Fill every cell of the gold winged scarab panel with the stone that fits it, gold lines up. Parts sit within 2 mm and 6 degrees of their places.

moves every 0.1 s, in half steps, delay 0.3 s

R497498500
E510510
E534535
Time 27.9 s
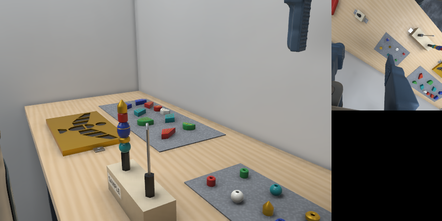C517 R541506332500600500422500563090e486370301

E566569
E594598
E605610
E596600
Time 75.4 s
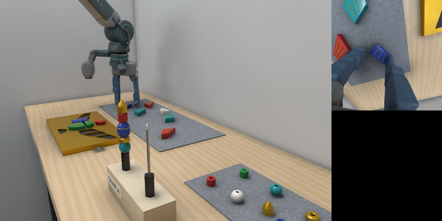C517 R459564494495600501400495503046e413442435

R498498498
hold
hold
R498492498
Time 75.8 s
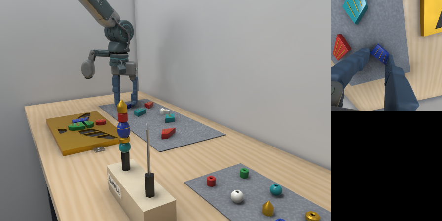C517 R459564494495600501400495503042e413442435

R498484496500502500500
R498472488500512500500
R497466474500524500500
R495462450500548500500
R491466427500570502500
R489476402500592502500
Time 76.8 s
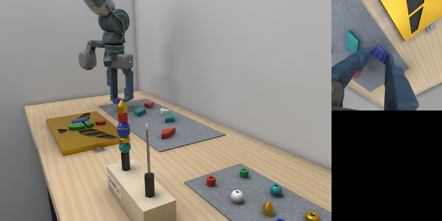C517 R457556480495600504413494549042e411429424

R487498376498610499500
R486496382498608499500
R487498391498602500500
R489502411498584498500
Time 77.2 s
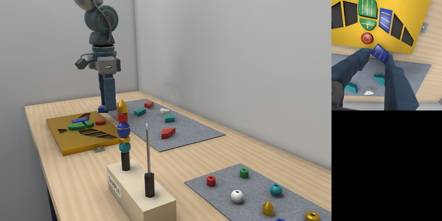C517 R455555455499600507472493596042e409418411

R491506434498564499500
R496514462497538499500
R498520480498518501500
R498520494
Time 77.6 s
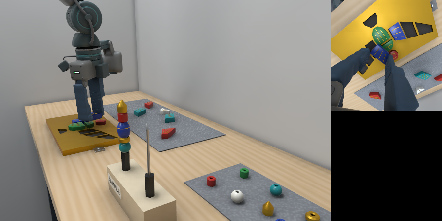C517 R453556433504600507540492591042e407412400

R497514499
hold
R497500499
hold
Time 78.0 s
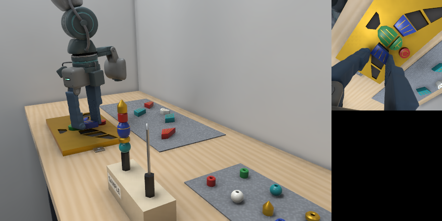C517 R453560428504600505556493583042e409413400

hold
hold
R498500501499500498500
R498504501
R498506501
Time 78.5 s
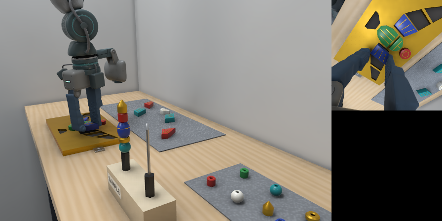C517 R452560428504600505556493583042e410414400

R499506498
R499504498
R499502498
R499502498
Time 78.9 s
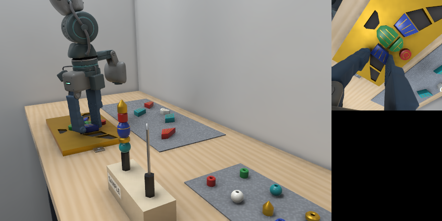C517 R452562428505600505556493583042e410414401

hold
R497500499
hold
hold
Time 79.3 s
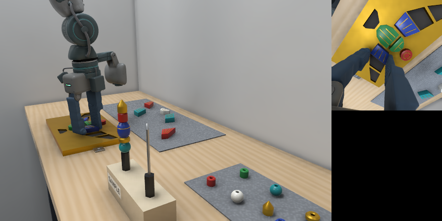C517 R453563428505600505556493583042e411415401

hold
hold
R498498501
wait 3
R497498499500500500510
R497498499500500500505
hold
hold
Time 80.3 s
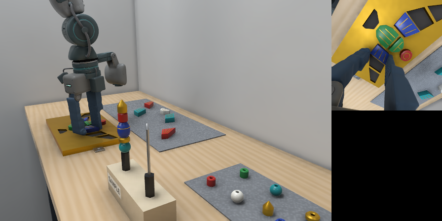C517 R453563428505600505556493583042e411415401

hold
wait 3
R500492500
R501484502
R499474503
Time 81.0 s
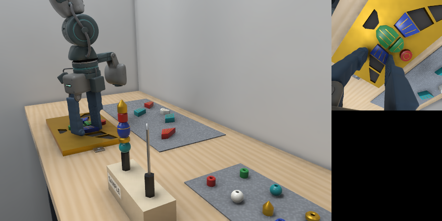C517 R452563428505600505556493583047e411415401

R499470503
R506472505500494500500
R520476511500484500500
R540486524500466500500
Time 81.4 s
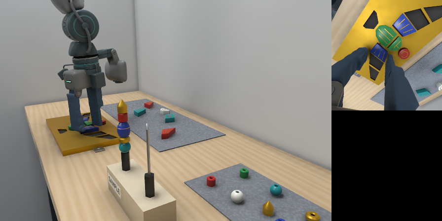C517 R453559429505600505556493583047e409413400

R561492535500450500500
R582498547500438500500
R596498556502430499500
R602500561502426501500
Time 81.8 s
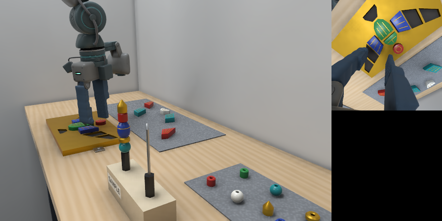C517 R458556432504600505542494591047e409413400

R602498560502424500500
R599498557502426500500
R590498553502430500500
R574502543500442500500
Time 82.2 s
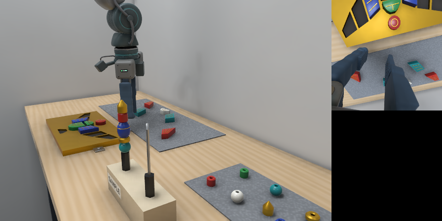C517 R478556443500600506494494600047e419422404

R554504532501456498500
R529510519502474496500
R512516507
R501518503501498498500
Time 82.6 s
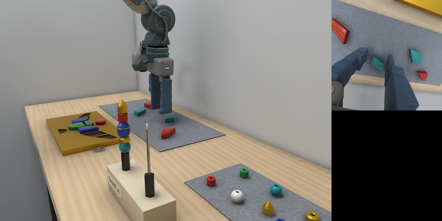C517 R496557454496600505449494586047e431439410

R499512502
R497506501
hold
hold
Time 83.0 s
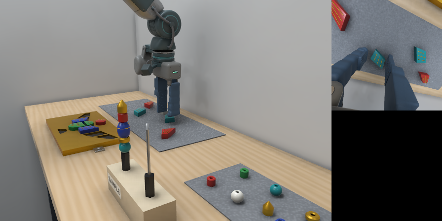C517 R498560455497600506444493583047e432442411

hold
R497500498
R496504499
R496510499
R497512501
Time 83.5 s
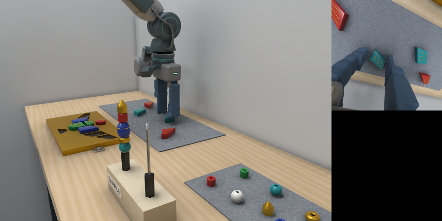C517 R498561455497600506444493583047e433442411

R498510499
R498504499500500500500
hold
R497498501
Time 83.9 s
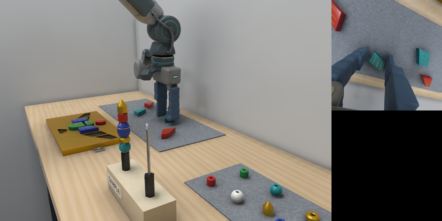C517 R498563455497600506444493583047e433443412

hold
hold
R496498499500500500488
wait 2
R498496499500500500493
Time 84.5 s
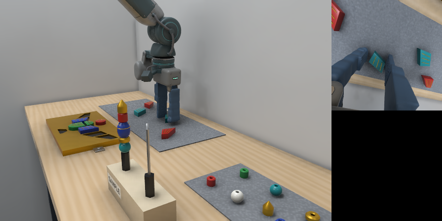C517 R498564455497600506444493583047e433444412

hold
hold
hold
hold
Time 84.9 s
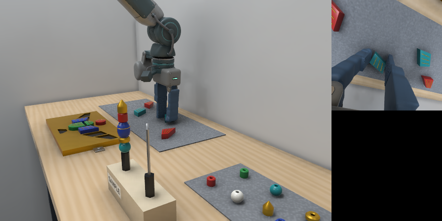C517 R498564455497600506444493583038e433444412

R497490501
R496482499500498500500
R490472493500490500500
R481466485500476500500
R466464471500454500500
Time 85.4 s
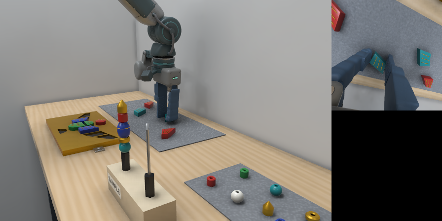C517 R498563455496600506444493583038e433443412

R450468456500430500500
R433478440500410500500
R422488429500400500500
R415494424498394501500
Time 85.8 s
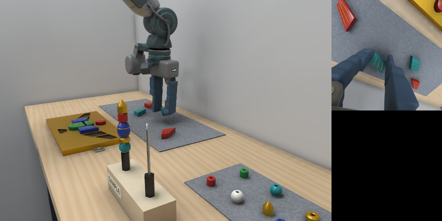C517 R492557449495600505422493562038e429435408

R416496423499392503500
R416496424498390502500
R417498425500392502500
R420496428498394500500
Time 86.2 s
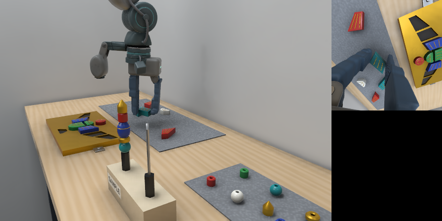C517 R479556437494600501400494505038e423426404

R427498432498400499500
R441500448497416501500
R456508459499438501500
R475514477498462501500
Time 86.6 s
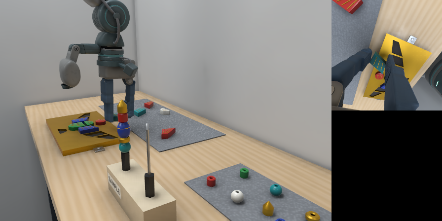C517 R461556420495600496429494430038e414415397

R486520490500482500500
R495520498
R497516499
hold
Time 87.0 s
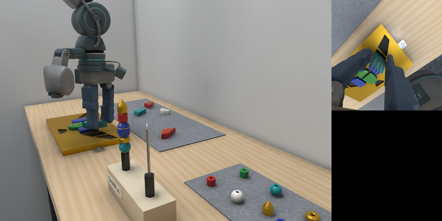C517 R455558415496600494454493412038e412413395

hold
R497498499
hold
hold
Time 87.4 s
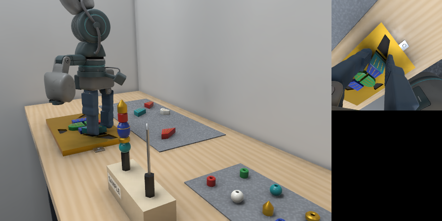C517 R455561415496600494455493411038e414415396

hold
R497500499
R497502499
R497504499
R497506499
R498506501
R498504501
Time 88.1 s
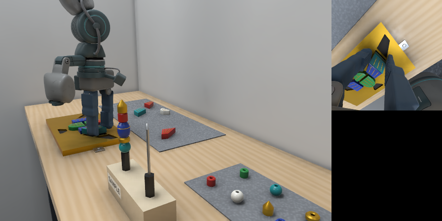C517 R455562415496600494455493411038e414416397

R498502501
hold
hold
R497498499500500500510
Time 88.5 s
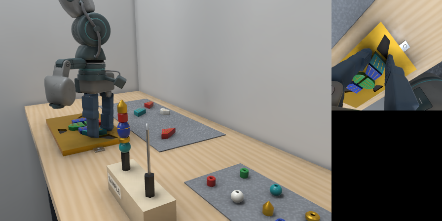C517 R455563414496600494455493411038e416417397

R497498499500500500505
hold
hold
hold
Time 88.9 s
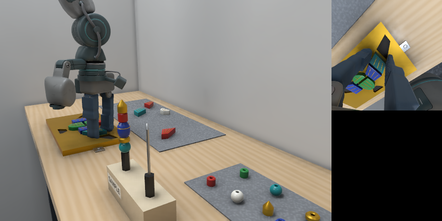C517 R455563414496600494455493411040e416417397

hold
R496492497500500500506
R496484497
R496474497
R498468501
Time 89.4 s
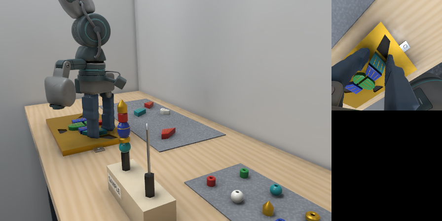C517 R455563414496600494455493411043e415416397

R501470511500504500500
R507474526500508500500
R514484552500516500500
R523492579500524500500
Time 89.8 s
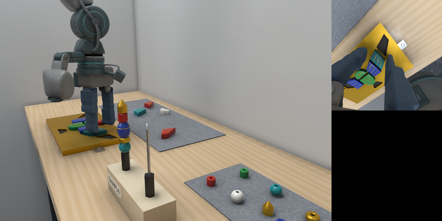C517 R455559414496600494454493411049e413414396

R530498605500532500500
R537498622501536497500
R540498630500536497500
R539498632502536499500
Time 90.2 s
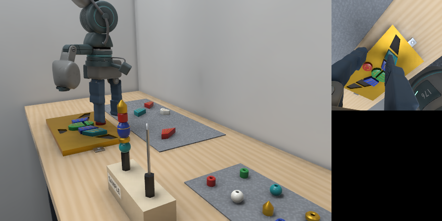C517 R459556426496600494443493418049e412415399

R538498628503536500500
R535498616501536499500
R529502592501530498500
R521506568501522498500
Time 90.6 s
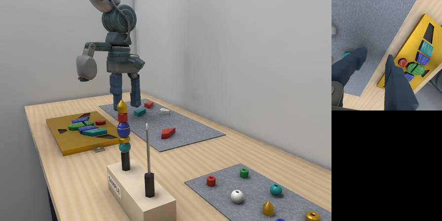C517 R468556455495600495422493437049e417427415

R511512540503512499500
R504518516503506499500
R503518504
R500514500
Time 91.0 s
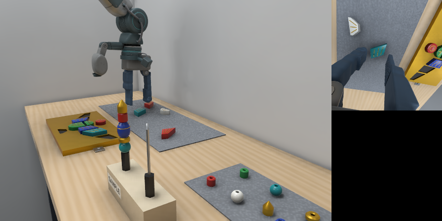C517 R472557470494600495413493451049e419434422

R498506499
hold
hold
hold
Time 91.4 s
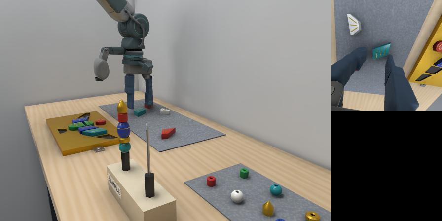C517 R473561471494600496413493452049e420438423

hold
R498500499
R497504501
R496510500
R497514501
R498512499
